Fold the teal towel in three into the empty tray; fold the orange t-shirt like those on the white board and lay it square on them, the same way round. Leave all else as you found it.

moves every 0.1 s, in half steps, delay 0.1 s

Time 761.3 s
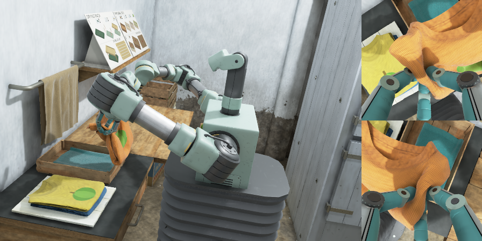C521 R446634597456589491522521595005t500484644i508501647m493502646e518593654 L440634558463590523521484597004t500515645i505498647m491500647e460570475

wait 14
R502496487 L502496487
R500496476 L501496477
R497498464 L497496467
R495498459 L496498460
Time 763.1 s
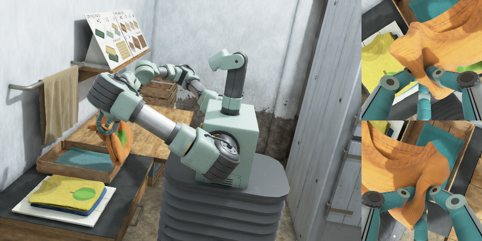C521 R446634596456589491522521595005t500484644i508501647m493502646e517592654 L440634557463590523520484597004t500515645i505498647m491500647e460570473

R495498456 L493498457
R494496454 L495500453
R494498452 L494498452
R494498449 L494500449
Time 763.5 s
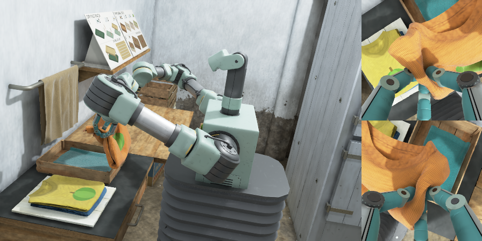C521 R445634587456589491522521595005t500484644i508501647m493502646e509591649 L439634549463590523521484597004t500515645i505498647m491500647e459570464

R491498446 L492498447
R490498444500498500500 L493500444
R488500443 L491500443500498500500
R490500442 L490502442
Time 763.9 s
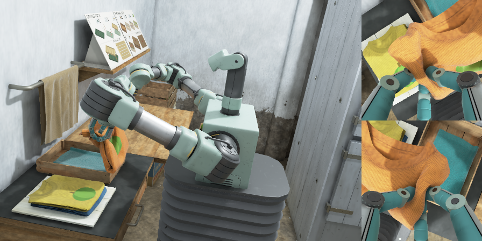C521 R443635578456589491522520595005t500484644i508501647m493502646e502589643 L437635539463590523520484597004t500515645i505498647m491500647e460570455

R490500442 L490502442
R490500442 L490502442
R487502441499500501500 L490502442
R487504441 L487502441500498500500
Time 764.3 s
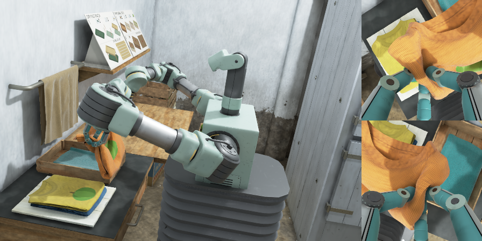C521 R440635569456589491521520596005t500484644i508501647m493502646e496588638 L435635530462590523520484597004t500515645i505498647m491500647e461572447

R486504443499498501500 L487502441
R487504444 L487504444
R485504446500498500500 L487504444
R485506446 L487506444
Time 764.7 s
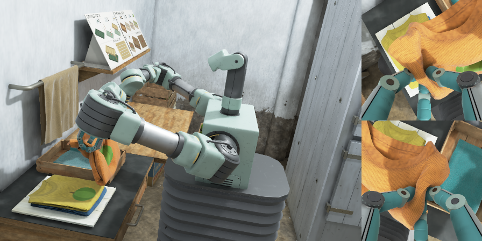C521 R437636558456589490520521596005t500484644i508501647m493502646e487588628 L432636519462590522519484597004t500515645i505498647m491500647e464574435

R484508444 L487510444500498500500
R484510444 L487512444
R484514447500498500500 L484514447
R484516453 L485516451500498500500
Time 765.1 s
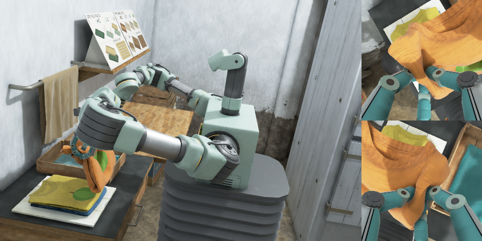C521 R434638548456589490520521596005t500484644i508501647m493502646e481589619 L429639509462590522518484597004t500515645i505498647m491500647e466577426

R485518460 L485518460
R483518470 L486518470
R485520481 L485520481
R486522491 L486522491
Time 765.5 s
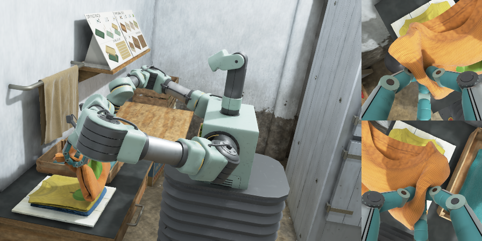C521 R430642540457590489519521596005t500484644i508501647m493502646e477591613 L426642501462590522517483597004t500515645i505498647m491500647e468581421

R489524497 L487526495
R489526497 L487526498
R487526498 L489526499
R487526498 L489524499
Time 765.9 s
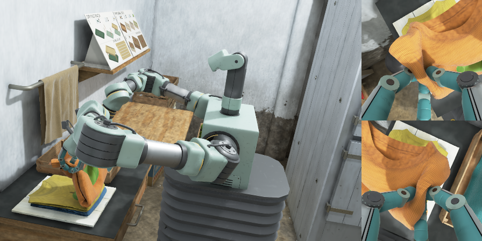C521 R428647539457590489519521596005t500484644i508501647m493502646e476594612 L423648500462590522517484597004t500515645i505498647m491500647e467584421

R486524502 L486524499
R486522502 L484522501
R483520502 L481520503
R481518503500500500500 L481518503500500500500
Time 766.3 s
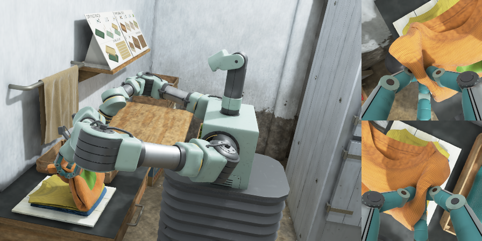C521 R425652539457590489519521596005t500484644i508501647m493502646e475598611 L420652500462590522517484597004t500515645i505498647m491500647e465587422

R481518503 L481518503
R484516504499500499500 L484514504500500497500
R486514502 L486512505
R487510504499500499500 L489510502
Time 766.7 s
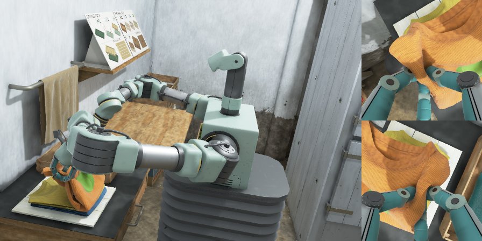C521 R421656539457590489519521596005t500484644i508501647m493502646e474600610 L416656501463590522517483597004t500515645i505498647m491500647e464589424

L493506501
R499500501
hold
hold
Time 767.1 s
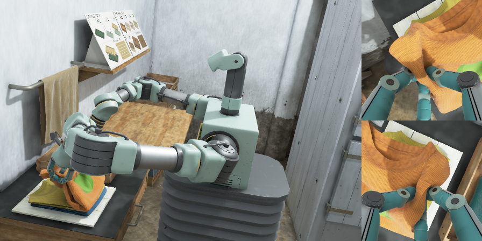C521 R419657540458590489519521596005t500484644i508501647m493502646e474601610 L415657501464591522517483597004t500515645i505498647m491500647e463590424

hold
L503496503
R501498504 L503496506
R503498506
hold
L503498503
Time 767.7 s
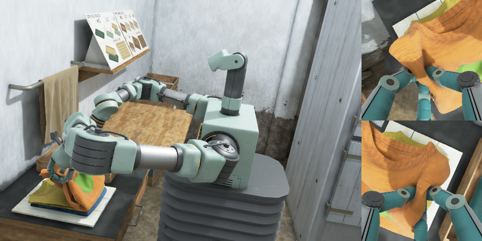C521 R419657540458590489519521596005t500484644i508501647m493502646e474601610 L415657501464591522517483597004t500515645i505498647m491500647e463590424

hold
R503496500
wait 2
R499500501 L499500501
R494506503501500499500 L496506501
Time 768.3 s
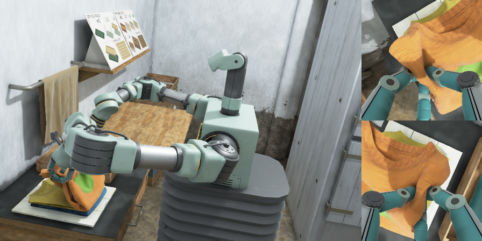C521 R419657540458590489519521596005t500484644i508501647m493502646e474601610 L415657501464591522517483597004t500515645i505498647m491500647e463590425

R491512502 L491510502499500499500
R489516502500500497500 L489514502
R486518502 L484516504500500497500
R484518504 L483520502500500497500
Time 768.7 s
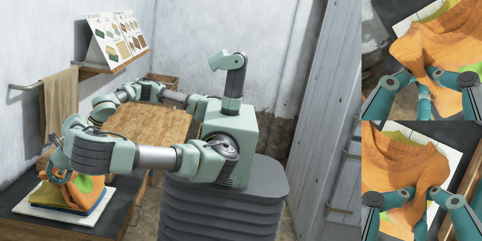C521 R417660540459591489519520596005t500484644i508501647m493502646e474603609 L412660502465591521517484597004t500515645i505498647m491500647e462592426

R483520502500500497500 L483522502500500497500
R481524503499500496500 L483524502500500497500
R481526503497500494500 L481524503499500496500
R481526503499500496500 L481526503499500496500
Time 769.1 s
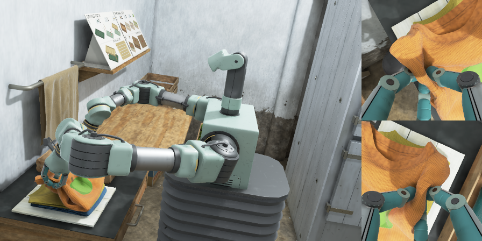C521 R413665541462592489520520596005t500484644i508501647m493502646e473606608 L409665502467592521516483597004t500515645i505498647m491500647e460595428

R481526503500500494500 L481528503500500494500
R481530503500500494500 L483528502500500494500e488516522
R483530502499502493500 L483528502499500493500
R484530501498502491500 L484528504498500491500
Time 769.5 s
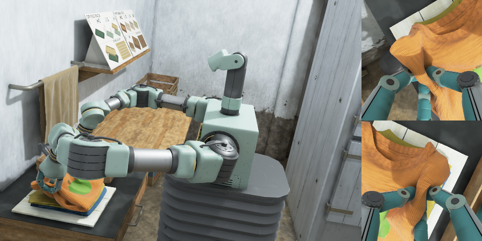C521 R410670541465593489520520596005t500484644i508501647m493502646e472609606 L406670502470593521516483597004t500515645i505498647m491500647e459597430

R486528502499500490500 L484530504499500490500
R487528504498500489500 L487528504499500487500
R487526504498500486500 L489528502498500486500
R490526501498500483500 L490524501499500484500
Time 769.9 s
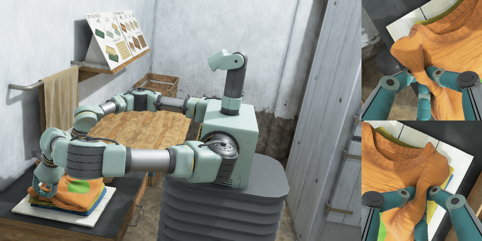C521 R407676541472595487522519596005t500484644i508501647m493502646e470613601 L402676503478595520514483597003t500515645i504498647m491500647e456601436

R491524502499500482500 L491524502498500483500
R494522503499500484500 L493522501498500483500
R494518503499500484500 L494518503498500486500
R496516501499500487500 L496516501499500487500i469518471
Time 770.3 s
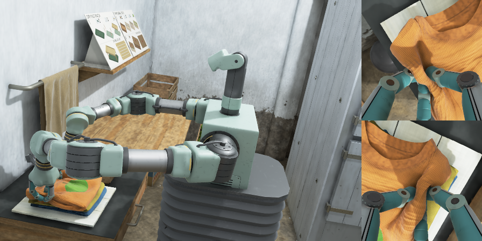C521 R405680542481597487524518596005t500484644i508501647m493502646e469614597 L401680503487597519513482598003t500515645i504498647m491500647e455604440

Rt500522488 L499514501
L499514501499500496500
hold
hold
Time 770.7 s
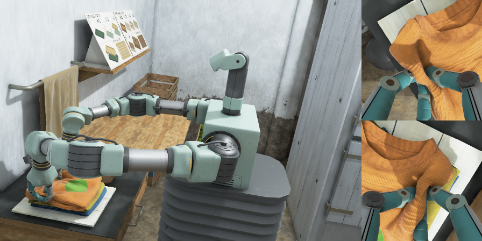C521 R405680541486598486524517595005t500484644i508501647m493502646e468615593 L401680503492598520512482598003t500515645i504498647m491500647e454605443

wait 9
R501510501
hold
hold
R501506504500500497500 L500510500t500477486
R501502507t500516492i475489480m524488481 L500506500499500499500t500484490i477513479m527511478
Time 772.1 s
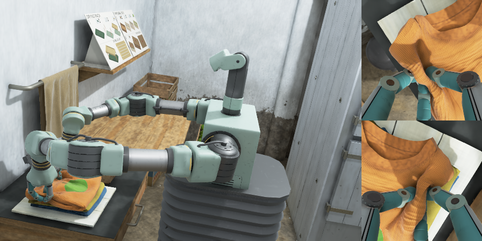C521 R405680541486598486524517595005t500484644i508501647m493502646e468615593 L401680503492598519512482598003t500515645i504498647m491500647e453605443

R501498507t500500498i497501494m502500494 L500502500t500500497i500500494m505498493
R501496510t500486502i517513500m482512500 L501498499499500499500t500515501i520488500m484486499
R502494511500500497500t500483503i522515501m477514501 L501494499499500499500t500518502i525486501m480484500
R505490512t500483503i522514502m476514502 L504490496t500519503i525486502m478485502
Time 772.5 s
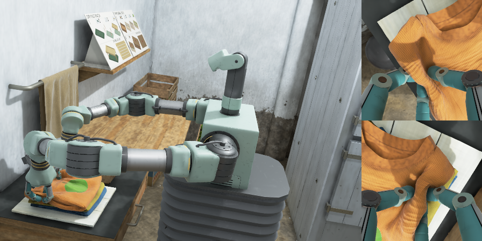C521 R404680543488598486525517595031t500473646i519511646m481511645e469615594 L400680503493598519512482598029t500526645i518489646m481490645e453605444

R507490507t500488501i511506501m489507501 L504490496499500499500t500514502i512493501m489493501
R507492510t500492500i503502500 L505492493500500497500t500509501i504498500
R505494512499500499500t500499500m501500500 L503494494t500503500i499501500m501500500
R504494513497500497500t500505499i495497499m504497499 L502496493503500497500t500492498i492505498m508504498
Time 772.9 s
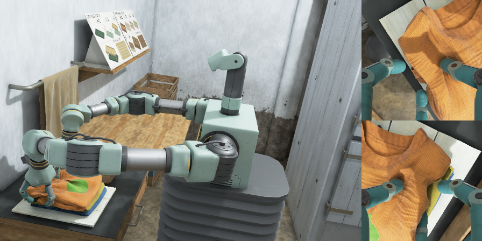C521 R405679544488598486525517595056t500461647i529517647m470518646e469614595 L400679502495598519512482598055t500539647i530483646m471483646e453604443

R504496513494500497500t500513497i487492496m512492496 L500496492503500497500t500483496i484509494m516509494
R504496516t500519494i480488491m520488492 L501496489503500497500t500478493i477513489m523514489
R505498517494500500500t500515496i484491493 L502496487503500497500t500485495i484509493m516510493
R506496516t500507499i494497498m507496498 L503496489503500497500t500495500i495503500m505503500
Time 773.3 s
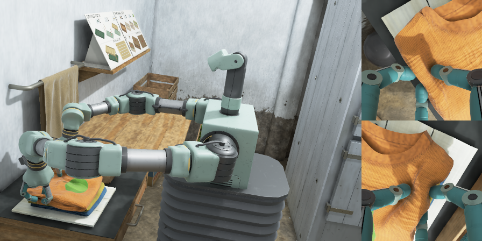C521 R405679547490598483525519595017t500479642i512507640m487507640e469614597 L400679500497598521511480597010t500518641i509495638m491495638e454604442

R505496517494500500500t500501502i502501503m498501503 L502496487504500499500t500501503i504498505m496498505
R505496517t500499502i505503505m495503505 L501496489t500502503i506497505m494496505
R503496519496500501500m495503504 L502496487503500500500t500501502i504497504m496497504
R506498519t500500501 L502496487503500500500t500511502i515491504m485491504
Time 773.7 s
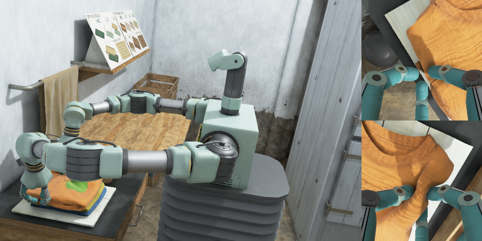C521 R405679549490598480525522594021t500478645i514508643m485508643e470615600 L400679498497597523511478597016t500520644i513493643m487493643e454605440

R506496522496500501500t500500501i502501502m497502502 L502496485503500500500t500512502i515491504m484491504
R506496522t500500501 L501496486503500500500t500511501i513493502m487493502
R505496520i502501501 L502496487503500500500
R505496520497500500500 L502496487503500500500
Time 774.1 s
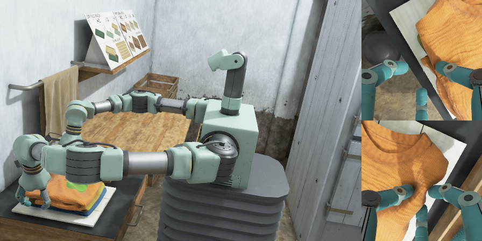C521 R406678553489597478525524594026t500477646i517510646m482510646e472615604 L399679495497597525511475596048t500532646i528484647m472484647e455605437

R505496517 L502494485
R505494517 L502494485
R505492517t500496501i505503501m495503501 L502490485
R505486517501500501500t500489501i511507501m489506501 L503488486
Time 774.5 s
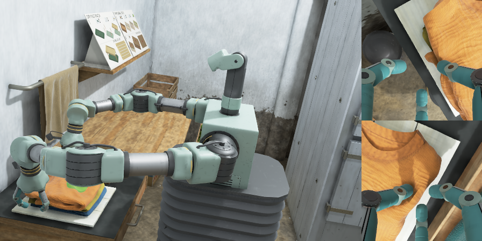C521 R406678556490597477525525594028t500477646i518511646m481511646e473615607 L399678492498597526511475596050t500533646i529483647m471483647e456605435

R506482516503500503500 L503480486499500501500
R506476513t500494500i507504500 L503476486497500503500
R508472515504500502500 L503472486496500504500
R506468513504500502500 L505470487496500504500
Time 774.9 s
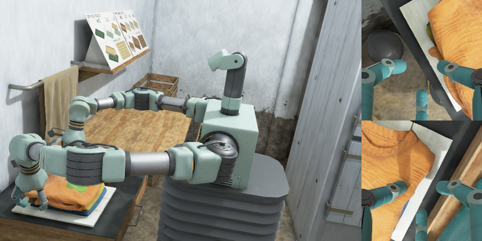C521 R407674559488597479524524594050t500467647i528517646m471516647e474612610 L399675489496597524511476596050t500533646i529483647m471483647e457603433

R507470510506500503500 L506468492496500504500
R507470507 L506468495
R508468506504500502500 L506470495496500504500
R508468506504498502500 L506468495496500504500
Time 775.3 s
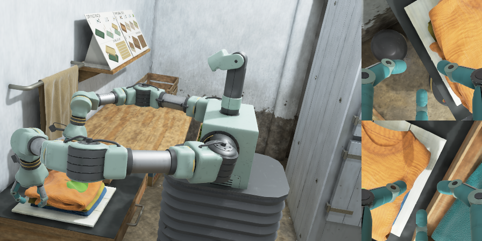C521 R407670560487597481524522595050t500467647i529517646m471517647e474609611 L400670488495597523512478597050t500533646i529483647m471483647e458600432

R508468506506496503500 L506466495495500507500
R508466506505494506500 L507466496497498506500
R507466505505494506500 L507466496495498507500
R507464505505492506500 L507466496495498507500
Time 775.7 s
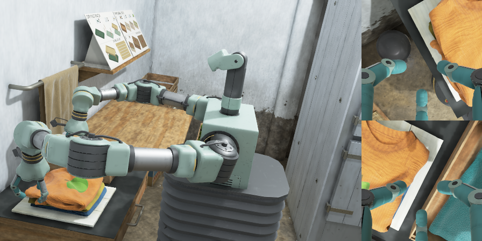C521 R408665561485598484521519596050t500467647i529517646m471517647e475605612 L400665487491598520512481597050t500533646i529483647m471483647e459596430

R508464503505492506500 L509462498495500507500
R508464503505490506500 L509462498495500507500
R510462502507490505500 L507462499495500507500
R510462502507490505500 L507462499495500507500
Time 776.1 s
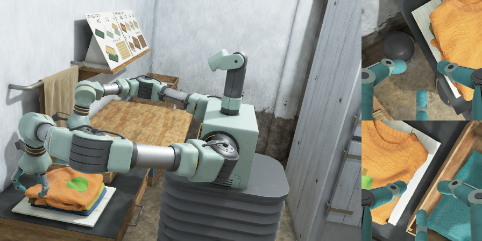C521 R409659562482597486515516597050t500467647i529517646m471517647e476601613 L401659486486598517513484598050t500533646i529483647m471483647e461592428

R508462500507490507500 L508462500495500507500
R508464500505490506500 L508464500495498507500
R506474500504492504500 L508474500497498506500
hold
